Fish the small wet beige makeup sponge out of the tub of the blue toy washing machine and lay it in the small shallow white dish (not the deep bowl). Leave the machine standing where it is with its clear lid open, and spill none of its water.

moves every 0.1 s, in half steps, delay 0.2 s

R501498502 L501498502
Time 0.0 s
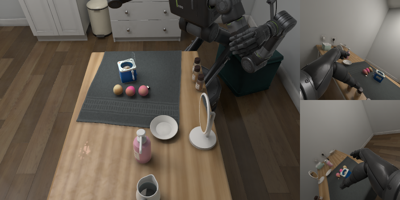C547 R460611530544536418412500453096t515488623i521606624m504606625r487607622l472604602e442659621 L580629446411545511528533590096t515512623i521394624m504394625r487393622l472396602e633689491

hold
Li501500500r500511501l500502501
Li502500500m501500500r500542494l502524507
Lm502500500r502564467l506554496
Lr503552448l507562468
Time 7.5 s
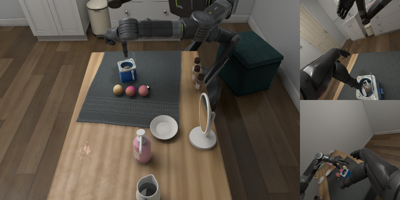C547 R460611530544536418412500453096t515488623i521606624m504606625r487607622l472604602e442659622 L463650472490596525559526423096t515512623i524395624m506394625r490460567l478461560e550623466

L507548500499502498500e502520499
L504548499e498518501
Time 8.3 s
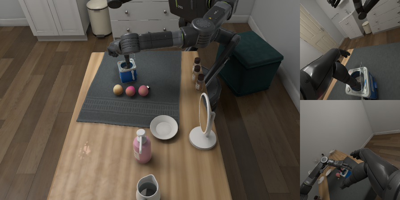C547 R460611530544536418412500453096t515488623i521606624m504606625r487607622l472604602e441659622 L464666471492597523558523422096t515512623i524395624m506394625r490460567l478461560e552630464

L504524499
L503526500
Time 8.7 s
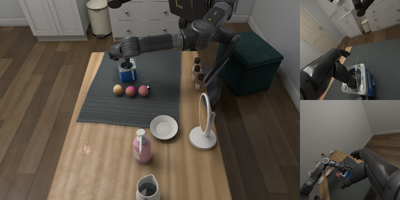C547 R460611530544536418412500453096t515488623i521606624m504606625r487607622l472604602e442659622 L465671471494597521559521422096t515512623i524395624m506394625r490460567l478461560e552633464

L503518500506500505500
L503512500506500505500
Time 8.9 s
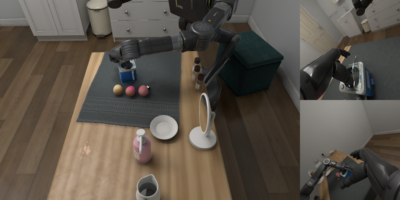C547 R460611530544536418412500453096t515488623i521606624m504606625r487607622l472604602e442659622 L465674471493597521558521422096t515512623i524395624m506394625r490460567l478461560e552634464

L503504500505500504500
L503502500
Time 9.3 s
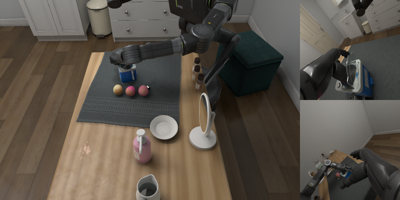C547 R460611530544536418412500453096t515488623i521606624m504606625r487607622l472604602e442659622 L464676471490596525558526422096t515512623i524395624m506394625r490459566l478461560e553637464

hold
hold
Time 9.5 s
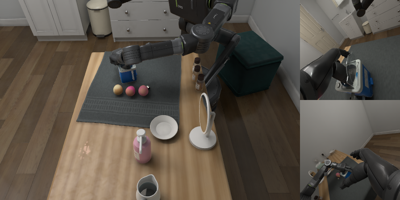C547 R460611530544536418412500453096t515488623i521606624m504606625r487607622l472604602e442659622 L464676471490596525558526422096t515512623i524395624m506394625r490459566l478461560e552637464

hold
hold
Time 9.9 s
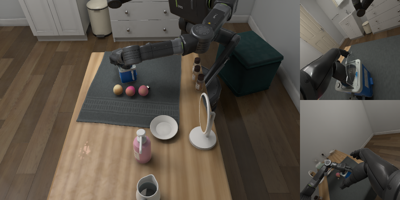C547 R460611530544536418412500453096t515488623i521606624m504606625r487607622l472604602e442659622 L464676471490596525558526422096t515512623i524395624m506394625r490460566l478461560e552637464

L499500508506498505500i500503501
L499498508509498506500t500498501i500501501m500502500
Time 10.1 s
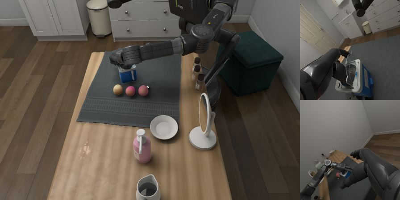C547 R460611530544536418412500453096t515488623i521606624m504606625r487607622l472604602e442659622 L464676471490596525558526423096t515512623i524395624m506394625r490460566l478461560e553637464

L501496504508500504500t500497501i500503501m500503500
L502494503504500502500t500496501i500503501m500501500
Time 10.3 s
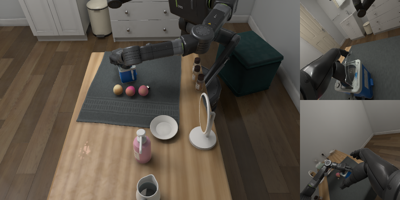C547 R460611530544536418412500453096t515488623i521606624m504606625r487607622l472604602e442659622 L464676472489596527558528423096t515513623i524395624m506394625r490460565l478461560e553637464

L502492503499500498500r500499498l501500498
L503490500496500498500t500496501m501500500
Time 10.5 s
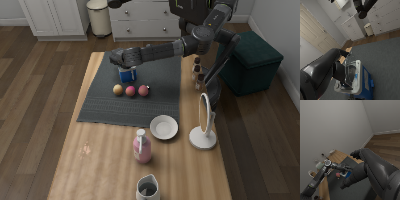C547 R460611530544536418412500453096t515488623i521606624m504606625r487607622l472604602e442659622 L464676472487595530558531424096t515513623i524398626m506396625r490460566l478461560e553638464

L504490499495502496500t500496501i500503500m500503500r500500497l501500497
L504490499495502496500i500503500m500503500r500499498l500499498
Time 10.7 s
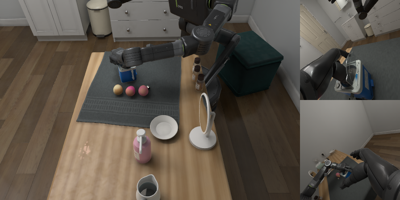C547 R460611530544536418412500453096t515488623i521606624m504606625r487607622l472604602e442659622 L464675472488595529558531424096t515510624i524400626m506396625r490460566l479461559e553638464

L504490499495500496500t500494500i500500499m500504500r500500502l500500502
L504488499496500498500t500495500i500496498m500505500r500500503
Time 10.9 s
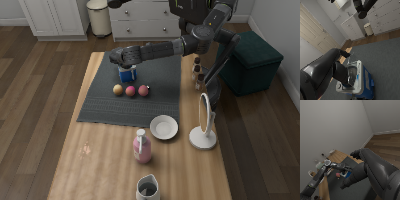C547 R460611530544536418412500453096t515488623i521606624m504606625r487607622l472604602e442659622 L464675472489595528558529424095t515509624i524401626m506396625r490460564l479461558e553637464

L504488499496500498500t500495500i501497498m500505500
L504488499496500498500i501500498m500505500
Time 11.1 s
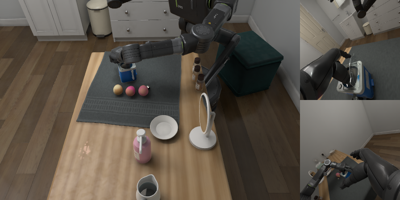C547 R460611530544536418412500453096t515488623i521606624m504606625r487607622l472604602e442659622 L464674472490596526558526423087t515505624i523406628m506399625r490460564l479461558e553636464

L503488498t500496501i500493498m500501500
L503488498497500500500t500495500m500501500r500500498l500500498
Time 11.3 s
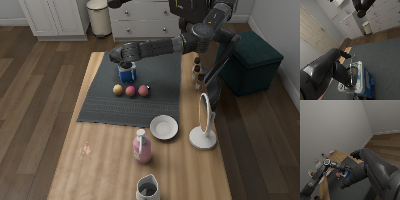C547 R460611530544536418412500453096t515488623i521606624m504606625r487607622l472604602e442659622 L464673472491597524558525423083t515502624i523406628m506403625r490460566l479461560e553635464

L503488498497500500500t500495500i500497499m500505500r500500501l501500500
L504488499496500498500i500507500r500500501l500500501
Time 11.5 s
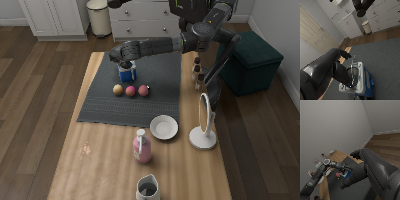C547 R460611530544536418412500453096t515488623i521606624m504606625r487607622l472604602e442659622 L464672471492597524558524422083t515501625i524402626m506404625r490460566l479461560e553634464

L506488498498500497500t499496500i500511500m500505500r500500501l500500501
L506488498498502497500t499499500i500507500m500501500
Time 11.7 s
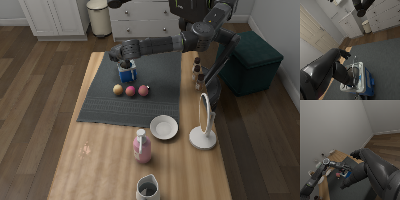C547 R460611530544536418412500453096t515488623i521606624m504606625r487607622l472604602e442659622 L464671471492597523558523422081t516498625i523400626m506405625r490460565l479461559e553634464

L504488499t500495500i500497500m500502500r500500499l500500499
L504486499497500500500t500498500i500500499m500502500r499500500l501500500e496484501
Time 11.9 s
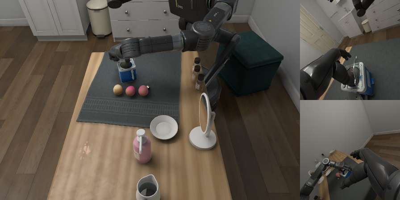C547 R460611530544536418412500453096t515488623i521606624m504606625r487607622l472604602e442659622 L465670471493597522559521422073t515497624i523409626m506409625r490460566l479461560e552632464

L504486499496500498500t500495500i500504499m500505500r500500501
L505488496496500498500t500495500i500510500m500505500r500500501
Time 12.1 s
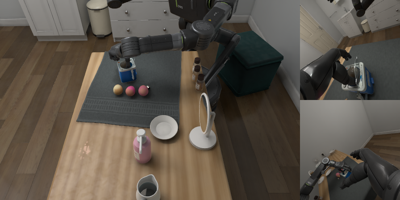C547 R460611530544536418412500453096t515488623i521606624m504606625r487607622l472604602e442659622 L465669470494598521558521421073t515496624i523408626m506409625r490460566l478461560e552632464

L504490499496500498500i500505500m500505500
L504490499496500498500t499495500i500506500m500505500
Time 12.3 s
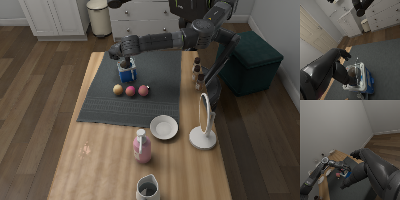C547 R460611530544536418412500453096t515488623i521606624m504606625r487607622l472604602e442659622 L465668470495598519558519421067t515494624i523411625m506413625r490460566l479461560e552630464

L504490499496500498500t499496500i500505500m500505500
L504490499496500498500t499496500i500505500m500505500
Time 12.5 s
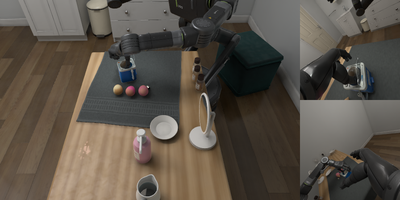C547 R460611530544536418412500453096t515488623i521606624m504606625r487607622l472604602e442659622 L466667470495598518559517421061t516492624i523415625m506415625r490460566l479461560e552629464

L504490499496500498500t500496500
Lr500500499l500500499
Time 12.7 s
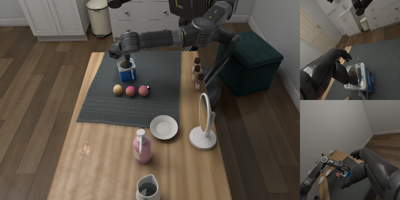C547 R460611530544536418412500453096t515488623i521606624m504606625r487607622l472604602e442659622 L466666470496598517559516421056t515490624i523419625m506419625r490460566l479461560e552628464

L503496500499500498500t500499500l499500500
Lt500498500i500501500m500502500l500500499
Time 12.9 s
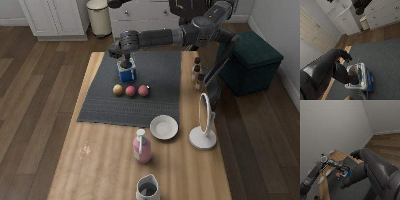C547 R460611530544536418412500453096t515488623i521606624m504606625r487607622l472604602e442659622 L466666469497599516559515421053t515488624i523420625m506421625r490460566l479461560e552628464

Lt500497500i500502500r500500498l500500499
Lt500498500i500501500m500501500r500500501l501500500
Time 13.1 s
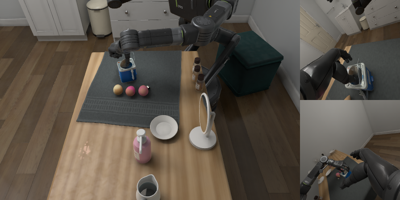C547 R460611530544536418412500453096t515488623i521606624m504606625r487607622l472604602e442659622 L466666469497599516559514421052t515488624i523420625m506421625r490460566l479461559e552627464

Lm500498500r500500501
Lm500501500
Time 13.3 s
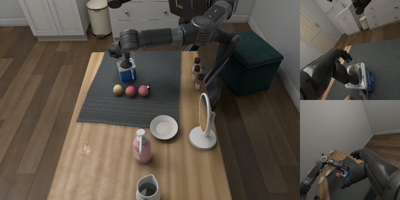C547 R460611530544536418412500453096t515488623i521606624m504606625r487607622l472604602e442659622 L466666469498599515559514421050t515487624i523422625m506423625r490460565l479461559e552627464

L504498499499502498500t500496500i500502500m500502500r500500499l500500499
L504498499496502498500t500498500r500499500l500500501
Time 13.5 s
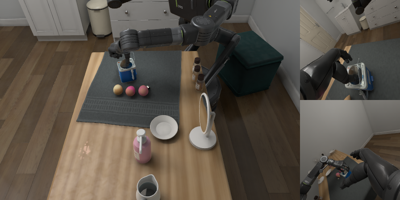C547 R460611530544536418412500453096t515488623i521606624m504606625r487607622l472604602e442659622 L466666469498599515559514421050t515487625i523422625m506422625r490460566l479461559e552627464

L504498499496502498500i500501500m500501500r500499500l500500501
L504498499496502498500t500496500i500502500m500502500r500500499l500500499
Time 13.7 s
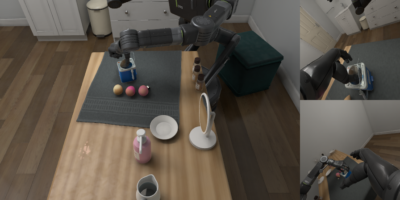C547 R460611530544536418412500453096t515488623i521606624m504606625r487607622l472604602e442659622 L466666469498599515559513420048t516485625i523422625m506423625r490460566l479461559e551627465

L505498496t499495500i500504500m500503500r500501500l500499500
L505498496496500498500i500505500m500505500l501500500
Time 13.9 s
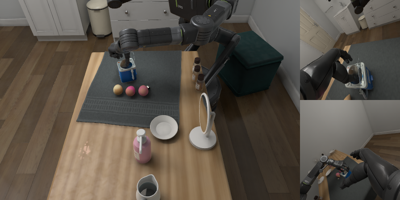C547 R460611530544536418412500453096t515488623i521606624m504606625r487607622l472604602e442659622 L466666469499599514558511420047t516485625i523423625m506424625r490459566l479461560e551626465

L506498498t499495500i500505500r500500501l500500501
L506498498499502498500t500495500i500505500m500505500
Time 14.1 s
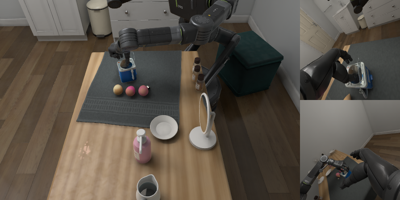C547 R460611530544536418412500453096t515488623i521606624m504606625r487607622l472604602e442659622 L467666468500599513558510419042t515482625i523426625m506426625r490460565l479461559e551626465

L506498495t500495500
L505498496499502498500t500494500i500505500m500504500
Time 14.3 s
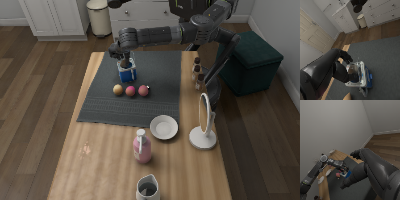C547 R460611530544536418412500453096t515488623i521606624m504606625r487607622l472604602e442659622 L467666468501599511558509419037t515481625i523429625m506429625r490460566l479461560e551626465

L506498498497500500500t500494500
L506498498t500494499i500504500m500504500
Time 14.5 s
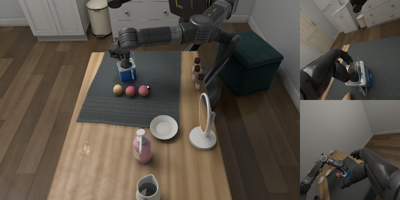C547 R460611530544536418412500453096t515488623i521606624m504606625r487607622l472604602e442659622 L467666468501599512557509419032t515478625i523431625m506431625r490460566l478461560e550626465

L506498495t500496499i500501500m500501500
L506498495t500495499i500502500m500502500r500500498l501500498
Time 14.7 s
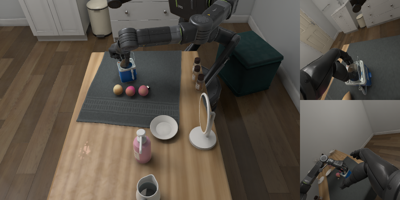C547 R460611530544536418412500453096t515488623i521606624m504606625r487607622l472604602e442659622 L468666467502599511557508418028t515476625i523434625m506433625r490460566l478461560e550626465

L506498495499500498500m500502499r500500497l501500497
L506496495
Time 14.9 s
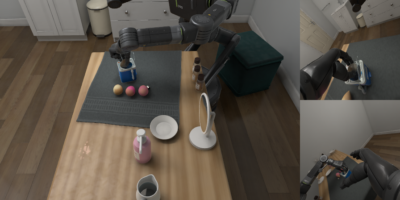C547 R460611530544536418412500453096t515488623i521606624m504606625r487607622l472604602e442659622 L468666467501599510557508419024t516473624i523435626m506434625r490460566l478461560e551626465

L506488495t500497499i500502499r500499498
L506476495i500502499r500499498l500499499
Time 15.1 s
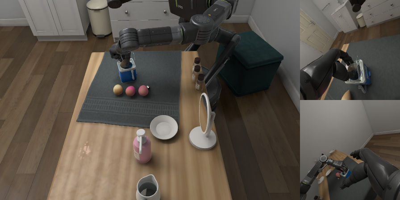C547 R460611530544536418412500453096t515488623i521606624m504606625r487607622l472604602e442659622 L468666466502599510558507419022t516472624i523435626m506435625r490460564l479461558e551626465

L508460494l500499499
L507448492
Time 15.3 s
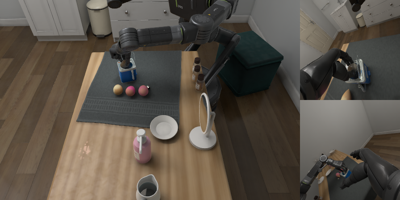C547 R460611530544536418412500453096t515488623i521606624m504606625r487607622l472604602e442659622 L469665466502599510557507418021t516471624i523436625m506435625r490460563l479461557e551625465

L504440492
L501448494
